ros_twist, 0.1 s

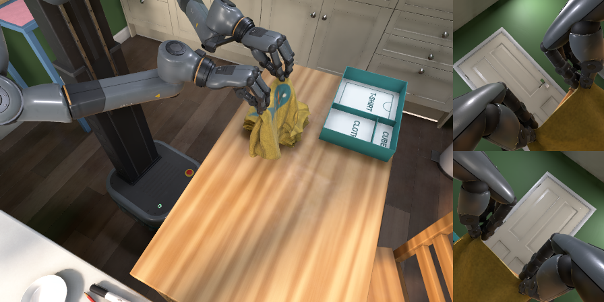R 572 14 1072, 60 16 -79, 73 30 62, 0, tips 16 37 124, 24 51 125, 6 51 125, -13 47 121. L 563 130 1073, 62 1 -78, -78 12 -62, 0, tips 14 -39 123, 24 -51 125, 6 -54 125, -13 -48 121. Base. Camera 789 -438 1541, -35 49 -80, 82 57 -1

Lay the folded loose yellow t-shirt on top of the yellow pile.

right_twist: {linear: {x: 0.038, y: 0.123, z: 0.005}, angular: {x: 0.00, y: 0.00, z: 0.00}}
right_gripper: {position: 0.000}
right_thumb: {thumb_x: 0.000, thumb_y: 0.000, thumb_z: 0.000}
right_index: {index_x: 0.000, index_y: 0.000, index_z: 0.000}
right_middle: {middle_x: 0.000, middle_y: 0.000, middle_z: 0.000}
right_ring: {ring_x: 0.000, ring_y: 0.000, ring_z: 0.000}
left_twist: {linear: {x: 0.022, y: 0.126, z: 0.008}, angular: {x: 0.00, y: 0.00, z: 0.00}}
left_gripper: {position: 0.000}
left_thumb: {thumb_x: 0.000, thumb_y: 0.000, thumb_z: 0.000}
left_index: {index_x: 0.000, index_y: 0.000, index_z: 0.000}
left_middle: {middle_x: 0.000, middle_y: 0.000, middle_z: 0.000}
left_ring: {ring_x: 0.000, ring_y: 0.000, ring_z: 0.000}
cmd_vel: {linear: {x: 0.000, y: 0.000}, angular: {z: 0.00}}
